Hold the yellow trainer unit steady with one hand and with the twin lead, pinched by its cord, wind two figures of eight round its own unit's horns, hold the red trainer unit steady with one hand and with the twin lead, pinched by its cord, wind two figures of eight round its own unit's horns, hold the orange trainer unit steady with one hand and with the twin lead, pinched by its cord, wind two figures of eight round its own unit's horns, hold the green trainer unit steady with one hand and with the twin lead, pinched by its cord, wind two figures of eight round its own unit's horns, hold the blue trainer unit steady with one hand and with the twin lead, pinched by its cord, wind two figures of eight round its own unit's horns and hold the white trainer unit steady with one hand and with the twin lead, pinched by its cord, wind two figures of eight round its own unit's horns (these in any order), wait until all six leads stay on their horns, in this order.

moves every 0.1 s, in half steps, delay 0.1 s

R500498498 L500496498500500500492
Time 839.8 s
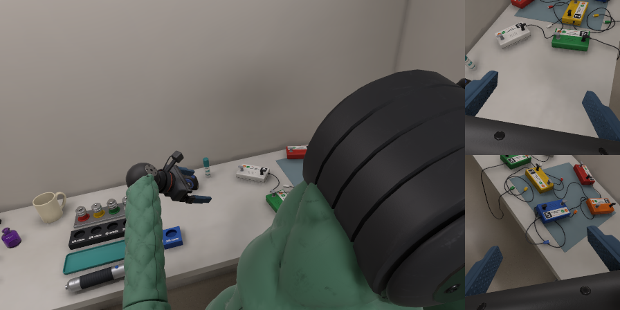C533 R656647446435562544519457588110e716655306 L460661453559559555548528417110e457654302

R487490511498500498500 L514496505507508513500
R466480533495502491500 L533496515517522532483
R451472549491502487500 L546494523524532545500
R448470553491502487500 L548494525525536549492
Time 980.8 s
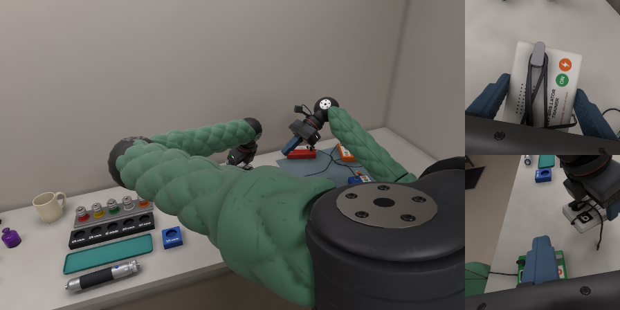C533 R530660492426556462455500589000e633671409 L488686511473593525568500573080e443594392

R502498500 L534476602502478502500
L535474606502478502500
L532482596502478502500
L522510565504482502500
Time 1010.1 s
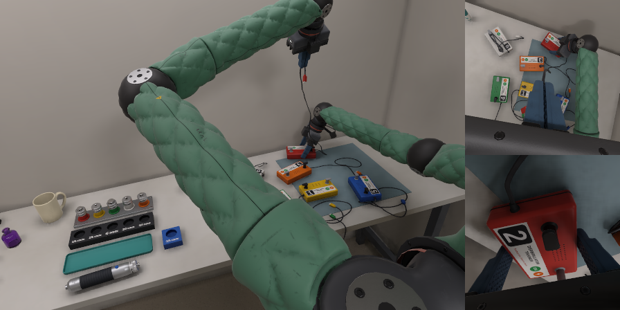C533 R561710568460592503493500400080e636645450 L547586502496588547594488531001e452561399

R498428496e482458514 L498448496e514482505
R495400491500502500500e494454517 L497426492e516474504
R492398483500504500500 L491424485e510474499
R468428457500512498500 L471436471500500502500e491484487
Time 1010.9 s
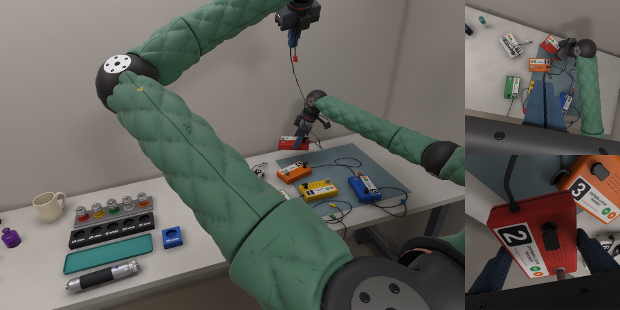C533 R549690553463593508478499402080e647648449 L535567493494588546595490531001e446552391

R433496411498524498500 L437476447498500504500
R433494411498524500500 L439476446497500506500
R433496411500524500500 L439476446e462500458
R433496413500524498500 L439476446500498504500
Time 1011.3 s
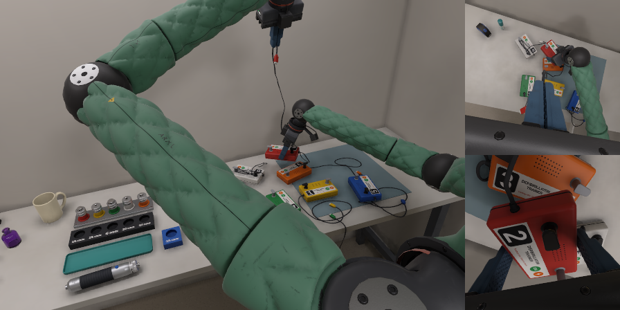C533 R534690536467593514460500408080e647657445 L522563483492589545595493531001e436552381

R433498413500524498500 L439476446499498506500
R432496415500524500500 L441478448497500506500
R436500417500524500500 L441478450498500504500
R432496415500524500500 L441476450498500504500e466506454
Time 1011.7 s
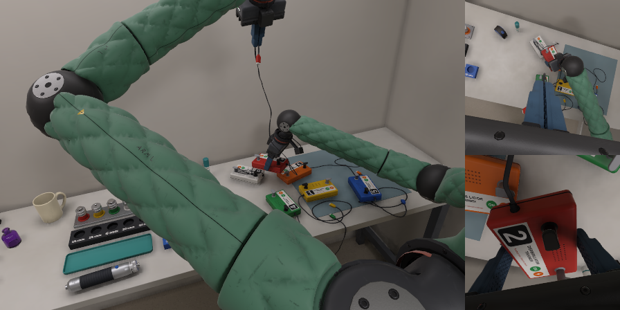C533 R522690520471594519446500416080e642663441 L510559473489589545595496531001e427551370

R436496415500524500500 L443476448498500504500e470504457
R435496413502524502500 L443474446497498506500e470504455
R436496415502524502500 L443478448e470510455
R434496415502524502500 L443476450500500504500
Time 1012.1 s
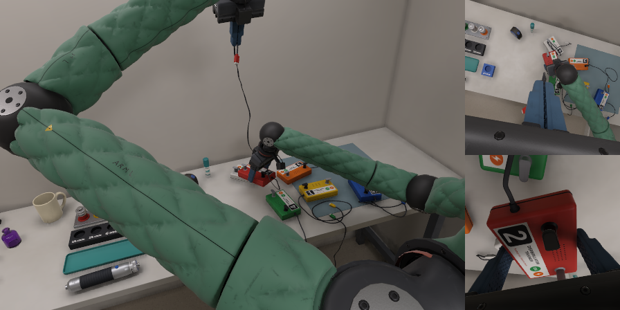C533 R507690502475594525432501427080e632669436 L496555463486589544595499532001e419551358

R434496415502524502500 L441476448497500506500
R434498415502524502500 L441476448
R434496415502524502500e429512471 L443478448498500504500
R433496413504524502500 L441476448499500506500
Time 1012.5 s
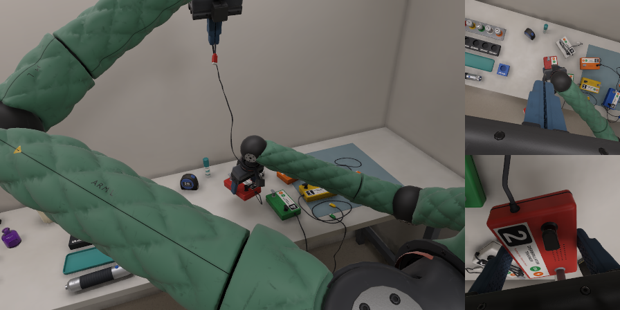C533 R490690483479593530419500442080e620674430 L481550451484589543595502532001e413552347

R436502419504522502500 L445480450499498506500e477510449
R452530435502518502500 L458504460
R468558457502512502500 L475532473498500502500
R486574478502506502500 L489552489
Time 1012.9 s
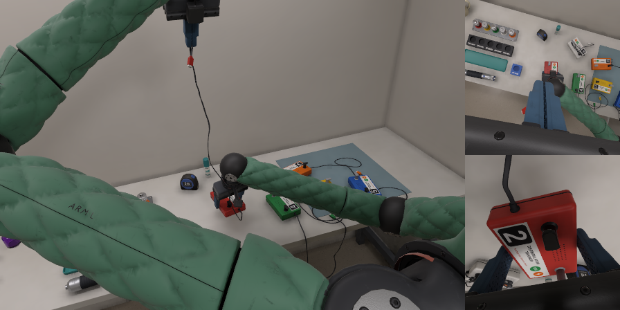C533 R478695468483592535411501455080e607677423 L470549442481589542595505532001e407554335

R497570494 L500554498
R504556498 L504542498
R504536498500500500522 L506526497
R502514498 L505508494
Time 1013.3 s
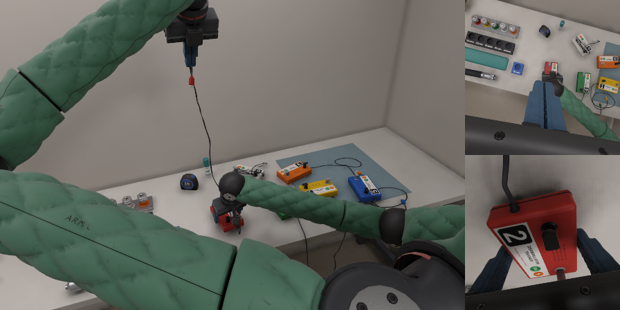C533 R476708466483592536410500456080e607683418 L469559441480589541595506532001e405560332

R502500496e494494503
hold
hold
hold
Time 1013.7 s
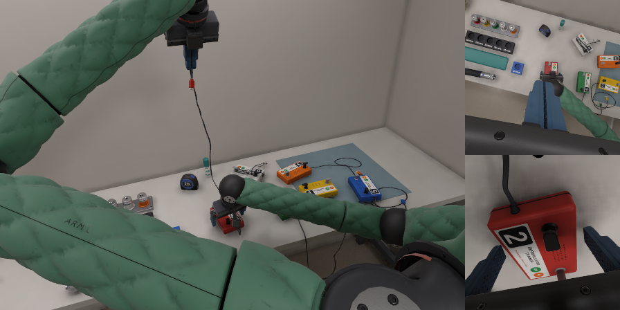C533 R476710466483592536410501457102e607683418 L469561441481589542595506532001e404561331

hold
hold
hold
hold
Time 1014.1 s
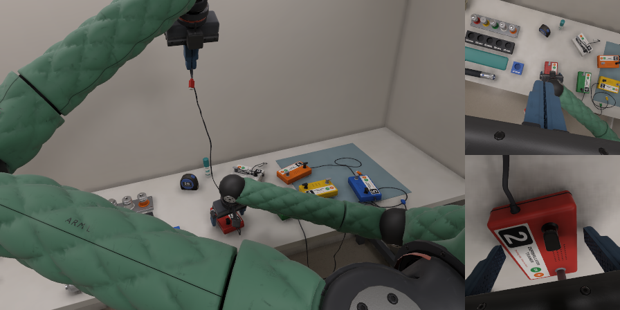C533 R476710466483592536410500457102e607683418 L469561441481589541595506532001e404561331

hold
R504498500 L506496499
L508496501
hold
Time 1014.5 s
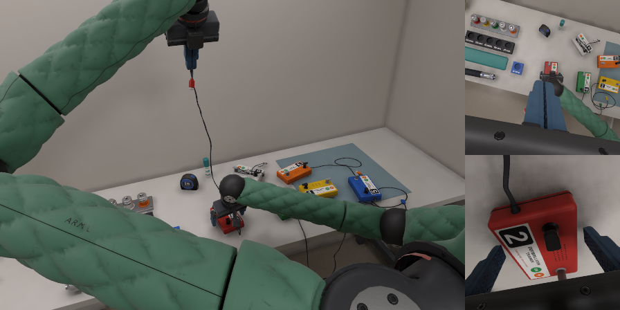C533 R476710466483592536410500457102e607683418 L469561441481589542595506532001e404561331

hold
hold
hold
R502450498
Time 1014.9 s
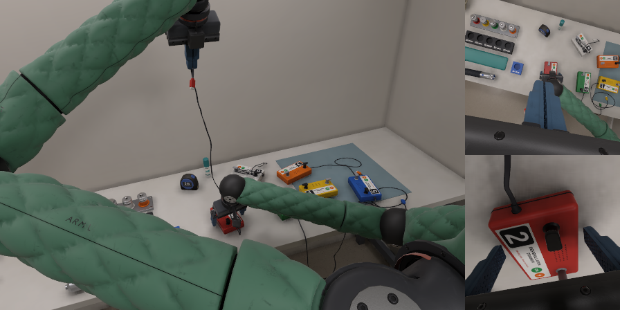C533 R477710466483592536410500457102e607683418 L469561441481589541595506532001e404561332

R504408498498500502487
R510402499491506507500
R516430498483514510470
R521452496477518512500
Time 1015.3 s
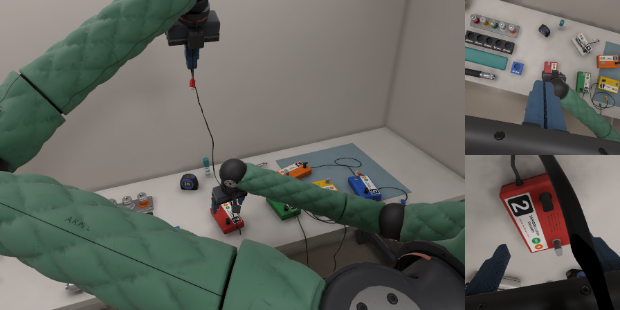C533 R478695466481593532409496459078e606681420 L469561441481589542595506532001e404561332

R522466496473520511483e491504491
R524476498473522511500e493506489
R524474500471524511484
R524474498471522511500
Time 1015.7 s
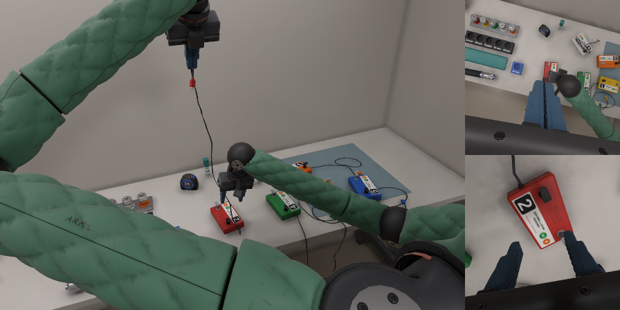C533 R481689466477595519405483473054e606682418 L469561441481589541595506532001e404561332

R524474496471522509483
R524474496471522507500 L504496496
R522474496471522507486
R524474498469522507500e496496504
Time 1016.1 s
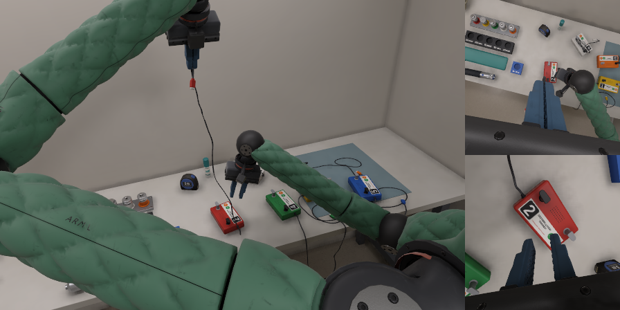C533 R487684465471596501404471497011e605686414 L469561441481589542595506532001e404561332

R522476500469522505495e508486519
R518482504471524505500e512484523
R510490503473524507500e509490515
R506498505473526507500e498500500
